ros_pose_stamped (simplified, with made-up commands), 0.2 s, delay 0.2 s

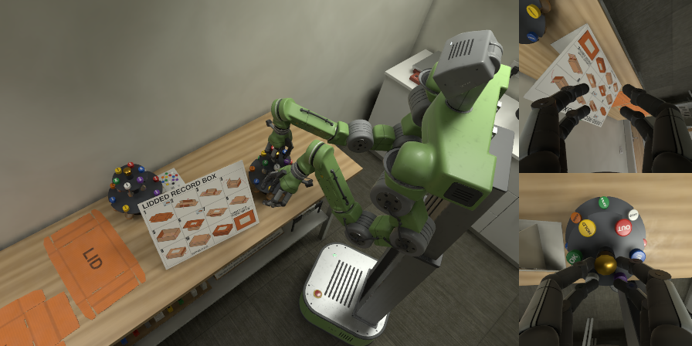R 520 -11 224, 0 0 -100, -42 -91 0, 26, tips 18 -20 147, 18 22 147, -18 19 146, -18 -18 147. L 438 238 310, 47 30 -83, -55 84 0, 46, tips 19 31 147, 18 -31 146, -18 -31 147, -18 31 146. Base. Camera 174 880 1324, 26 -55 -79, -88 -48 4
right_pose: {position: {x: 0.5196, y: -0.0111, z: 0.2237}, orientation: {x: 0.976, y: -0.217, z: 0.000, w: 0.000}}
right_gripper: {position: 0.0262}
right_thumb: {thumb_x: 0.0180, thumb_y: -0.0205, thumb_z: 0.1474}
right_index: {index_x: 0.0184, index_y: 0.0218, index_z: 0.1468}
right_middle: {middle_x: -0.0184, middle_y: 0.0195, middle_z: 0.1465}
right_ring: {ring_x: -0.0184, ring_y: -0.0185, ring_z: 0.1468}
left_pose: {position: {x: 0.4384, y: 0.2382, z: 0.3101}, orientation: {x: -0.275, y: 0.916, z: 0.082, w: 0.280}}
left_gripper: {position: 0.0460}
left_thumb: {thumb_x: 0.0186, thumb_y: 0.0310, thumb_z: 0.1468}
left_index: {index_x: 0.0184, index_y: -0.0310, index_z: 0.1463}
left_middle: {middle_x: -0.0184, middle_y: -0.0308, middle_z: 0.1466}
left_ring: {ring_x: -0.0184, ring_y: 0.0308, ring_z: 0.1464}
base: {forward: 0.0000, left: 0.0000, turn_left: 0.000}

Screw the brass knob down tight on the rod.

right_pose: {position: {x: 0.5273, y: -0.0034, z: 0.2236}, orientation: {x: 0.857, y: -0.515, z: 0.000, w: 0.001}}
right_gripper: {position: 0.0066}
right_thumb: {thumb_x: 0.0189, thumb_y: 0.0084, thumb_z: 0.1319}
right_index: {index_x: 0.0184, index_y: -0.0180, index_z: 0.1245}
right_middle: {middle_x: -0.0184, middle_y: -0.0172, middle_z: 0.1258}
right_ring: {ring_x: -0.0184, ring_y: 0.0191, ring_z: 0.1251}
left_pose: {position: {x: 0.4384, y: 0.2380, z: 0.3101}, orientation: {x: -0.274, y: 0.916, z: 0.083, w: 0.281}}
left_gripper: {position: 0.0459}
left_thumb: {thumb_x: 0.0187, thumb_y: 0.0303, thumb_z: 0.1467}
left_index: {index_x: 0.0184, index_y: -0.0311, index_z: 0.1463}
left_middle: {middle_x: -0.0184, middle_y: -0.0309, middle_z: 0.1466}
left_ring: {ring_x: -0.0184, ring_y: 0.0309, ring_z: 0.1463}
